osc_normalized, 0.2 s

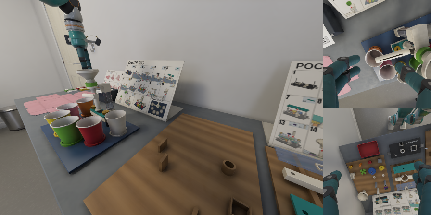R 285 -332 370, 0 0 -100, 0 100 0, 126, tips 0 -75 146, 12 74 147, -12 74 147. L 288 672 225, 0 0 -100, -26 -97 0, 62, tips 0 41 146, 12 -38 147, -12 -39 147. Base. Head 46 24. Camera 172 66 271, 64 66 -41, 72 -70 0

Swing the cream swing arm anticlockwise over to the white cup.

[0.000, 0.000, 0.000, 0.000, 0.000, 0.000, -1.00, 0.000, 0.000, 0.000, 0.000, 0.000, 0.000, 0.000, 0.000, 0.000, -0.001, 0.002, -0.065, 0.000, 0.000, 0.000, 0.15, 0.000, -0.017, 0.000, 0.000, 0.016, 0.000, 0.000, 0.016, 0.000, 0.000, 0.000, 0.000, 0.000, 0.000]
